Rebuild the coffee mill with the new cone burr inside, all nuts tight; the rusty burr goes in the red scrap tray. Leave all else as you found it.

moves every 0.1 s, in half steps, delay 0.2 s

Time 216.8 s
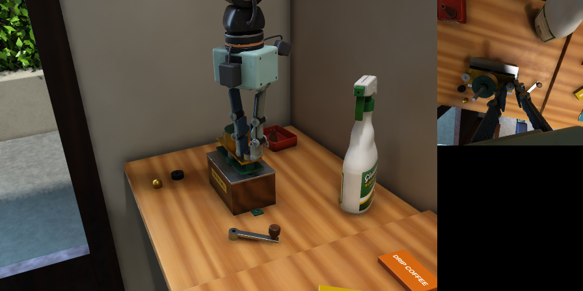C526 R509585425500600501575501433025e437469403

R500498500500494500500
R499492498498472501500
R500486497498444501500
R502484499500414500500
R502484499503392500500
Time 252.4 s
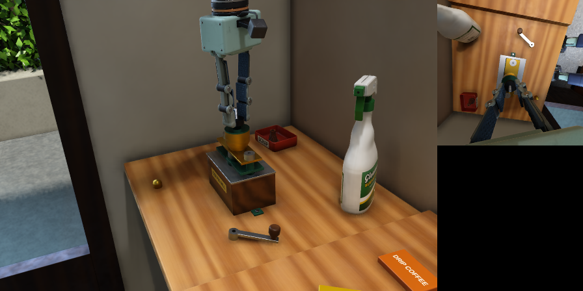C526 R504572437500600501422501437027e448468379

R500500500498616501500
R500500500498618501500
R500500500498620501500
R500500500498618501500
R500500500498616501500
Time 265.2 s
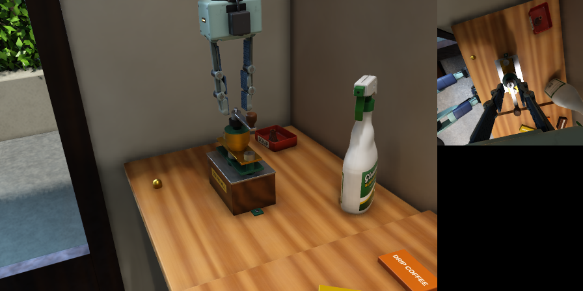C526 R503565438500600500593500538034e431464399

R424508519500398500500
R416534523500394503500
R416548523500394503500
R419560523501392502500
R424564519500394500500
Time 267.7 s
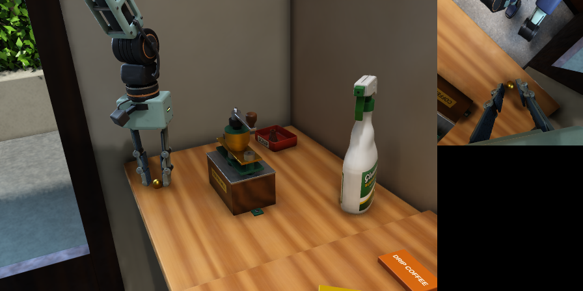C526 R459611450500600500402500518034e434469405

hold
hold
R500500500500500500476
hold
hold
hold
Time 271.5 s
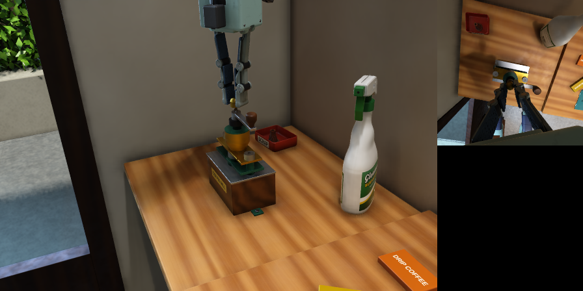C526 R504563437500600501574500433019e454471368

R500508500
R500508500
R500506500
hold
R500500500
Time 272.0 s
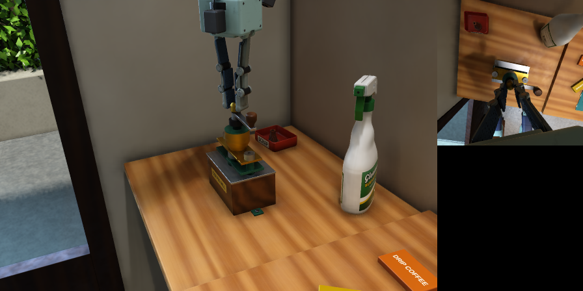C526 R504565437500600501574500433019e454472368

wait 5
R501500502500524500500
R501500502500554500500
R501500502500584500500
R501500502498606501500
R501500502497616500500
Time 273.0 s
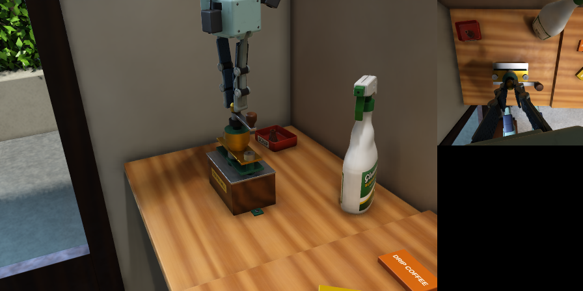C526 R504565437500600501553501415019e453471370

R500500500499616498500
R500500500499618498500
R500500500497618500500
R500500500497618500500
R500500500497618500500
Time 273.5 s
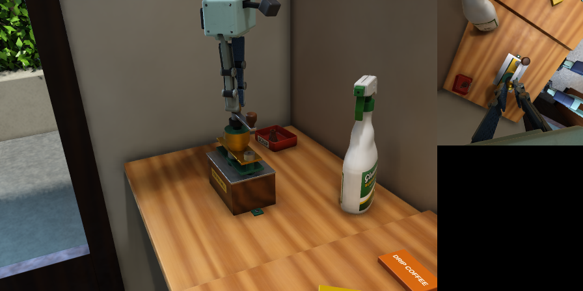C526 R504565437500600501449500414019e448467376

R500500500497618500500
R500500500497616500500
R500500500497618500500
R500500500499618498500
R500500500499618498500
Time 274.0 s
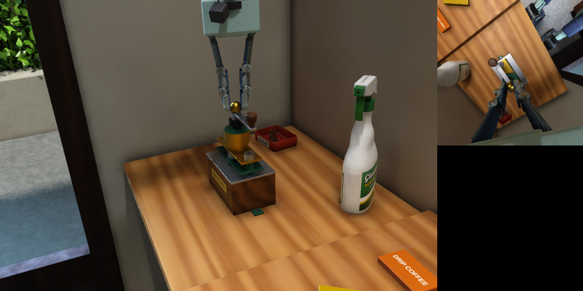C526 R504565437500600500400500507019e443465382

R500500500500616500500
R500500500499618498500
R498500501499618498500
R498500501499618498500
R498500501499618498500
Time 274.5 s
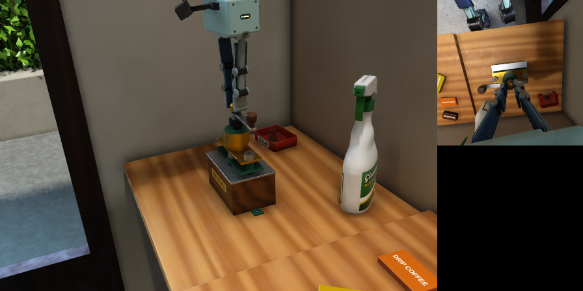C526 R504565437500600500462500592019e439464388

R498500501499618498500e491500512
R498500501499618498500
R500500503499618498500
R500500503499616498500
R500500503499618498500
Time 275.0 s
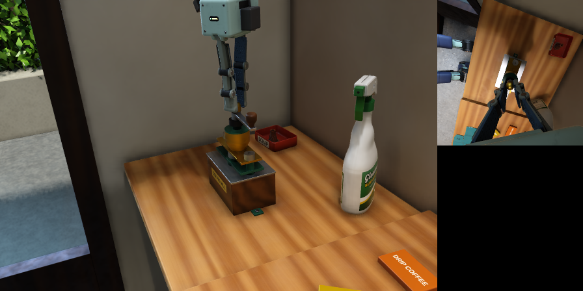C526 R504565437500600500566500575019e436464392

R500500503499616498500
R500500503499618498500
R500500503499618498500
R500500503500618497500
R500500503500612497500
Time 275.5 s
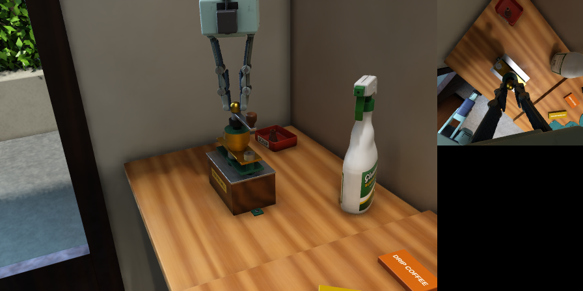C526 R504566437500600500596500473019e433465397

R500500503499584498500
R500502503499554498500e478510540
R500500503499540498500e462518565
R500500503499524498500e469516552
hold
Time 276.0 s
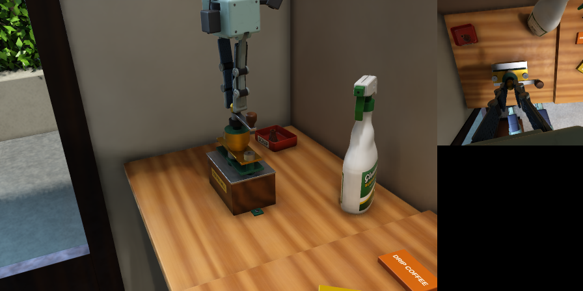C526 R504566437499600500548500412019e429466404

hold
hold
R500500500
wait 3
R500500500500500500510
hold
hold
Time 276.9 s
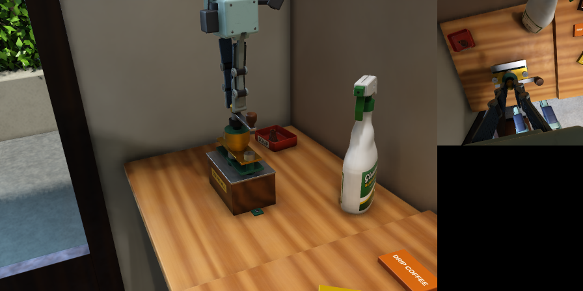C526 R504566437499600500542500409019e426468410

hold
R500500500500490500500
R500500500499468498500
R501500502500438500500
R500500503500408500500
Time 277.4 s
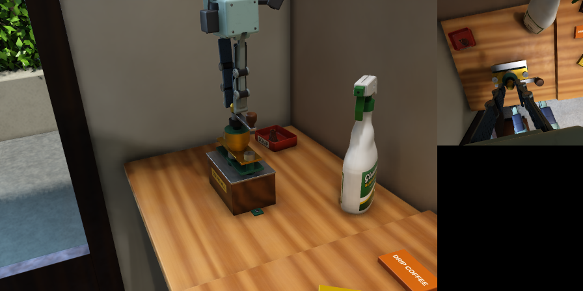C526 R504566438500600500547500412029e426468410

R500500500500392500500
R499500498501386502500
R502500499501382502500
R500500500500380500500
R498500501500380500500
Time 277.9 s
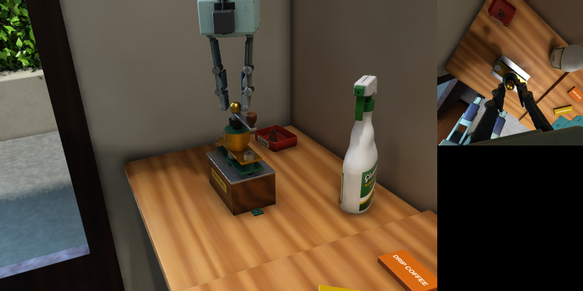C526 R504566438500600500599500484029e428466405

R500500500501384502500
R502500499500384503500
R502500499500382500500
R500500500500382500500
R500500500501384502500
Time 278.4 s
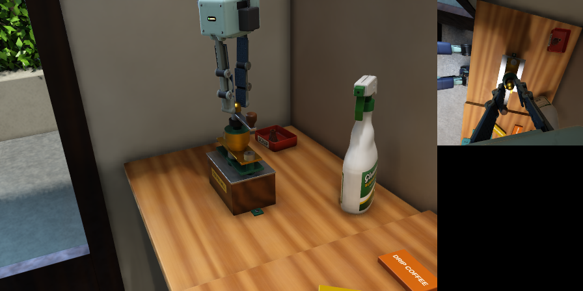C526 R504566438500600500557500582029e432465399

R500500500501382502500
R500500500500382500500
R500500500500384500500
R500500500498382501500
R500500500498382501500
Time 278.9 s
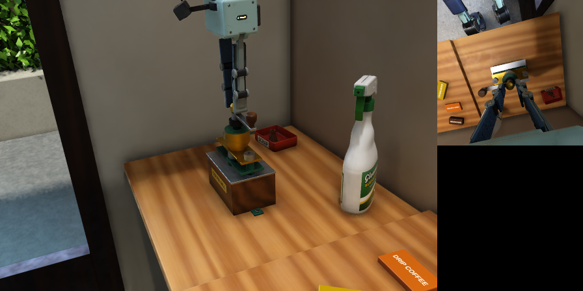C526 R504566438500600500451500587029e435464393

R498502501501384502500
R500502500501384502500
R502500499500382500500
R500500500500382500500
R499500498501382502500
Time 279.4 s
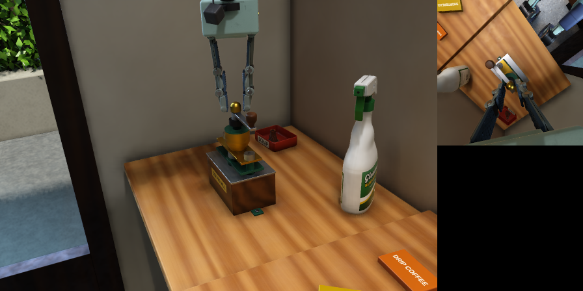C526 R504566438500600500400500495029e439464388

R500500500501384502500
R500500500500382500500
R500500500500382500500
R500500500501384502500
R500500500501384502500e512504486
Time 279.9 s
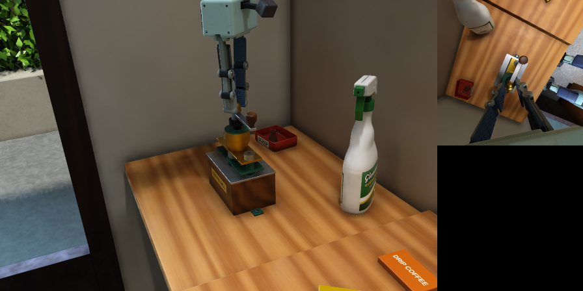C526 R504566437500600500461500408029e442465383

R500500500500382500500
R500500500500394500500
R500502500500422500500e518508478
R498502501501446502500e540520456
R500500500501466502500e545526450
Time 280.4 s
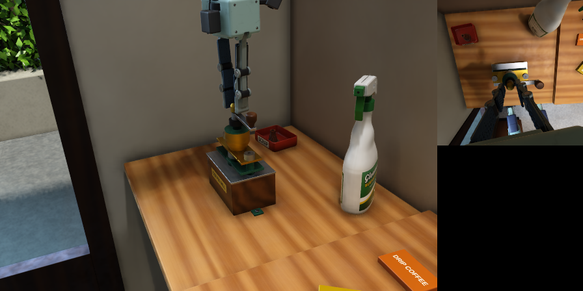C526 R504566437500600500558500419029e446466379

hold
R498498501500498500500
hold
hold
R500502500500500500481
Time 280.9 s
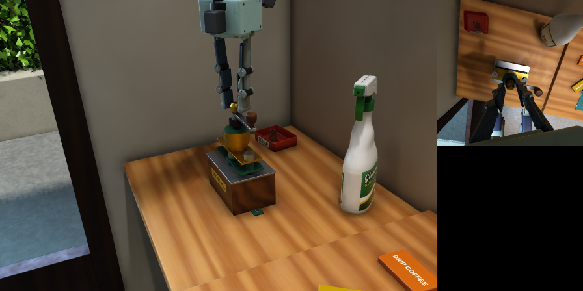C526 R504565437500600500574500433029e453470371

hold
hold
hold
hold
hold
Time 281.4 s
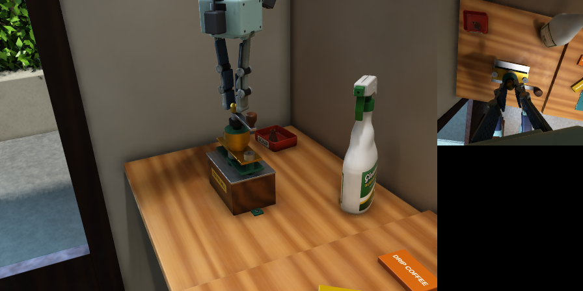C526 R504566437500600500574500433020e453470371

R500500500500514500500
R500500500500538500500
R500500500500568500500
R500500500500596500500
R500500500500612500500
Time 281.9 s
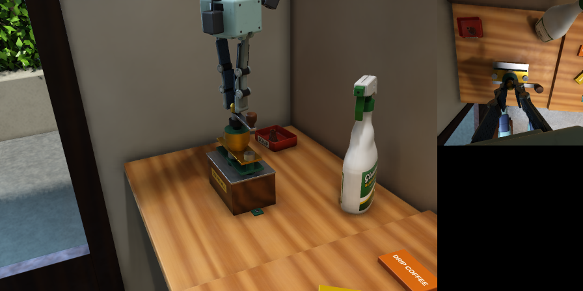C526 R504566437500600500559500420020e452470372

R500500500499618498500
R500500500499618498500
R500500500499618498500
R500500500499618498500
R500500500497618500500
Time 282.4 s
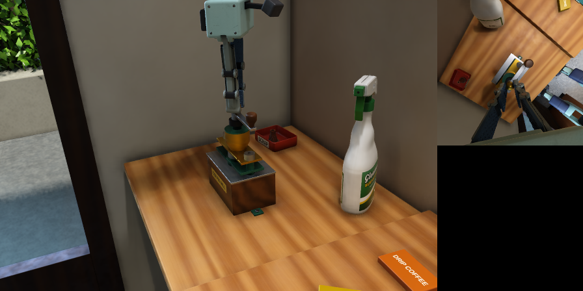C526 R504566437500600500459500409020e447467378

R500500500498618501500
R500500500500618500500
R500500500500618500500
R500500500498618501500
R500500500498620501500
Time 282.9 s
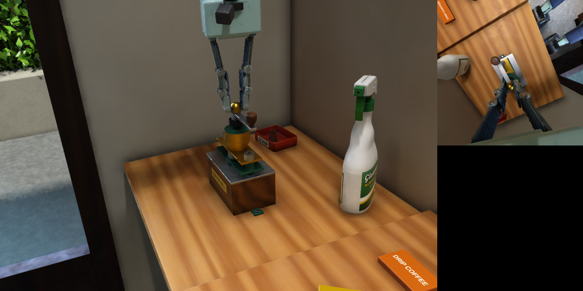C526 R504566437500600501400500496020e442465383

R500500500499618498500
R500500500499618498500
R500500500500618500500
R500500500499618498500e491500512
R500500500499618498500
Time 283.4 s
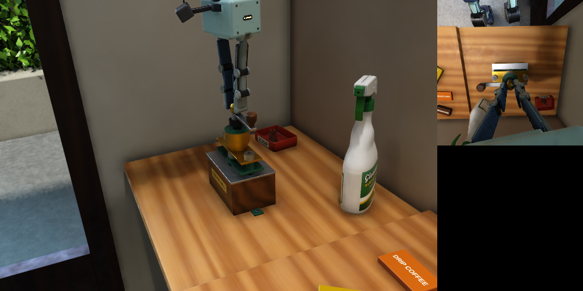C526 R504566437500600500453500588020e438464389

R500500500499618498500
R500500500499616498500
R500500500500618500500
R500500500500618500500
R500500500497616500500
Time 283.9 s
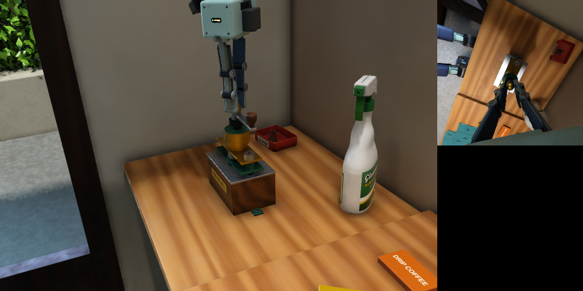C526 R504566437500600500558499581020e435464393

R500500500497616500500
R500500500500616500500
R502500499500618500500
R500500500499618498500
R500500500499618498500
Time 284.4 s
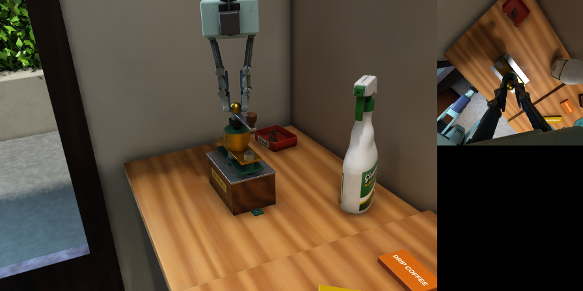C526 R504566437500600500599500484020e432465398

R500500500499600498500
R502500499499568498500
R500500497499546498500e478512540
R502498499499530498500e469518555
R500498500499514498500
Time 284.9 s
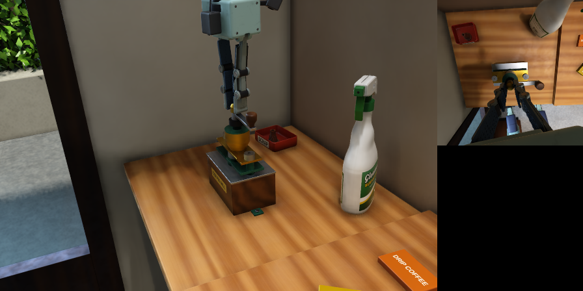C526 R504566437499600501551501414020e430466403

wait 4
R502496499
hold
hold
R502496499499500498510
R502496499499500498509
hold
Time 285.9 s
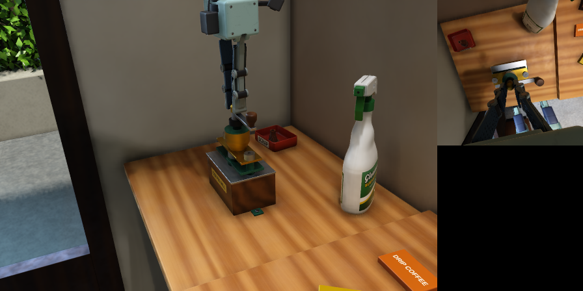C526 R504566437500600501542501409020e426468410

hold
R498502501498486501500
R498502501498464501500
R500502500500434500500
R499500498500404500500
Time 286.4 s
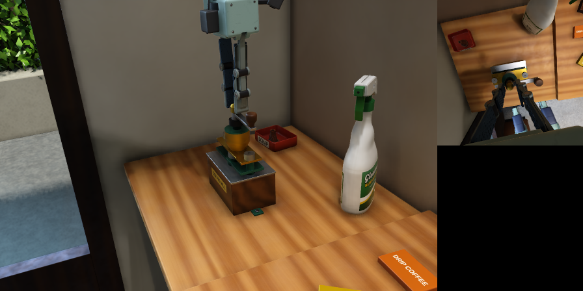C526 R504566437500600500546500411029e426468409

R499500498501388502500
R500500500501382502500
R502500499500382500500
R500500500500382500500
R500500500501384502500
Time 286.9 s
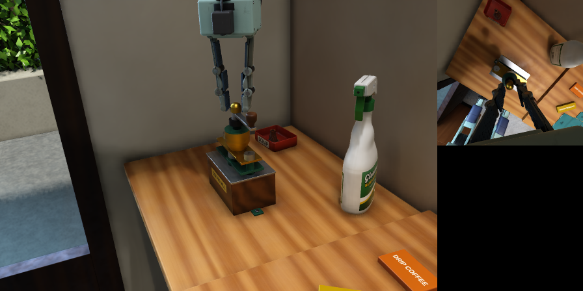C526 R504566437500600500598500478029e429466404

R500500500500384503500
R501500502500382500500
R500500500500380500500
R499500498500382500500
R500500500501382502500
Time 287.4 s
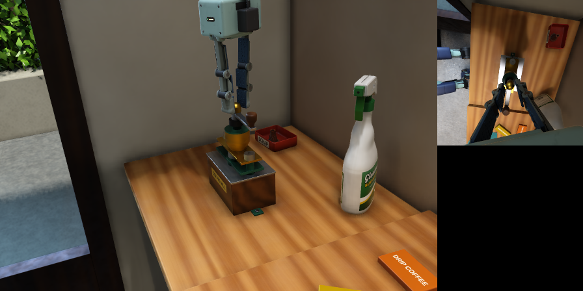C526 R504566437500600500563500578029e432465398

R500500500500382503500
R500500500498382501500
R500500500500382500500
R500500500501384502500
R500500500501382502500
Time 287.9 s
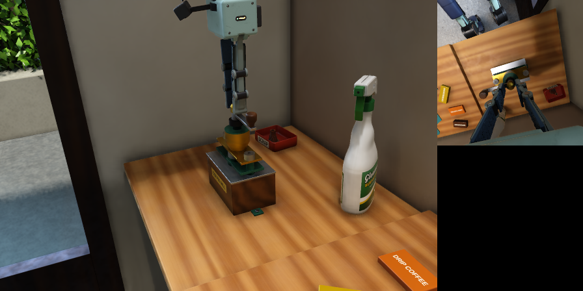C526 R504566437500600500457500590029e436464393

R500500500500382500500
R500500500500380500500
R500500500501382502500
R500500500501382502500
R500500500500382500500
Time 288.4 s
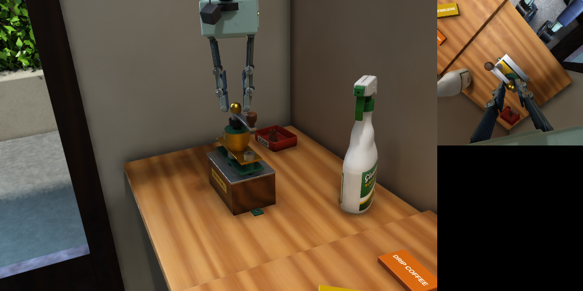C526 R504566437500600500400500502029e439464388

R500500500500382500500
R500502500500382500500
R500500500500382500500e510504487
R500500500501382502500
R500500500501382502500
